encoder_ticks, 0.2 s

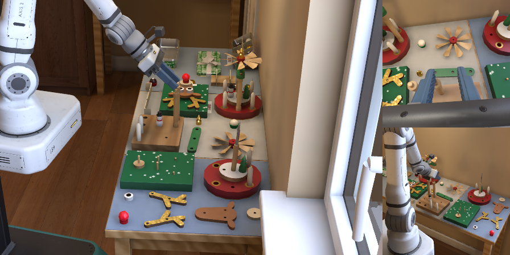R joints -34 6 142 -118 21 -43, 474 192 193, 71 9 -70, 15 -99 2, 33. Torso joints 437. Camera 940 -1465 1052, -21 84 -51, 97 25 2
1663,2113,3662,711,2287,1555,33,437

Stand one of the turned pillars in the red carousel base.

1631,2122,3675,660,2312,1629,33,437
